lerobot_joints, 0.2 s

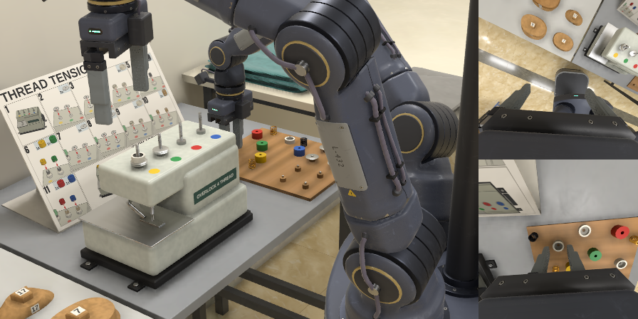R joints 23 40 -9 76 -14 55 -2, 498 -468 44, 0 0 -100, -34 -94 0, 34. L joints -16 14 4 62 -21 110 14, 424 222 430, 0 0 -100, 0 -100 0, 110. Torso joints 400. Base. Camera -12 1118 808, 27 -86 -43, -96 -28 -3
{"right_j1.pos": 23.2, "right_j2.pos": 39.7, "right_j3.pos": -9.0, "right_j4.pos": 76.2, "right_j5.pos": -14.3, "right_j6.pos": 55.0, "right_j7.pos": -2.2, "right_grip.pos": 31, "left_j1.pos": -16.1, "left_j2.pos": 13.8, "left_j3.pos": 4.2, "left_j4.pos": 62.0, "left_j5.pos": -21.1, "left_j6.pos": 110.0, "left_j7.pos": 14.0, "left_grip.pos": 100, "t1.pos": 399.9, "forward.pos": 0.0, "left.pos": 0.0, "turn_left.pos": 0.0}

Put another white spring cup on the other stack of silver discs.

{"right_j1.pos": 23.7, "right_j2.pos": 41.2, "right_j3.pos": -9.0, "right_j4.pos": 76.6, "right_j5.pos": -14.2, "right_j6.pos": 53.0, "right_j7.pos": -2.2, "right_grip.pos": 31, "left_j1.pos": -16.1, "left_j2.pos": 13.8, "left_j3.pos": 4.2, "left_j4.pos": 62.1, "left_j5.pos": -21.1, "left_j6.pos": 110.0, "left_j7.pos": 14.0, "left_grip.pos": 100, "t1.pos": 400.0, "forward.pos": 0.0, "left.pos": 0.0, "turn_left.pos": 0.0}
